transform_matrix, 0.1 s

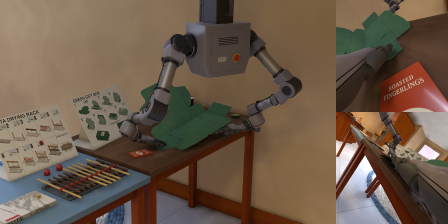R 84 -154 791, 15 47 -87, 28 82 50, 28, tips 56 104 74, 30 143 97, 5 150 106, -20 145 98, -44 122 86. L 200 282 768, 4 -20 -98, -14 97 -20, 30, tips 56 -104 74, 30 -143 98, 5 -155 101, -20 -144 98, -45 -123 84. Base. Camera -1866 1445 1707, 82 -50 -28, -53 -85 0
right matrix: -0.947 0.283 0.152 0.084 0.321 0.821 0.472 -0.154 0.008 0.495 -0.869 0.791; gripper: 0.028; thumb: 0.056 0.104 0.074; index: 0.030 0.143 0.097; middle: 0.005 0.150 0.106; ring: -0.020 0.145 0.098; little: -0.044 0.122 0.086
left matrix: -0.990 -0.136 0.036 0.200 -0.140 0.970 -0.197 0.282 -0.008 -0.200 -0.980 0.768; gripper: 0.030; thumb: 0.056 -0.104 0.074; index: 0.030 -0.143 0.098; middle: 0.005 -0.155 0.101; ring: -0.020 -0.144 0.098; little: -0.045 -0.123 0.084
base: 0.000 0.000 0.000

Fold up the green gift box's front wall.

right matrix: -0.930 0.352 0.108 0.064 0.363 0.827 0.429 -0.156 0.062 0.438 -0.897 0.773; thumb: 0.056 0.104 0.075; index: 0.030 0.144 0.096; middle: 0.005 0.153 0.102; ring: -0.020 0.144 0.098
left matrix: -0.990 -0.143 0.018 0.197 -0.144 0.980 -0.138 0.285 0.002 -0.139 -0.990 0.761; gripper: 0.015; index: 0.029 -0.138 0.103; middle: 0.005 -0.140 0.115; ring: -0.019 -0.140 0.102; little: -0.044 -0.124 0.084
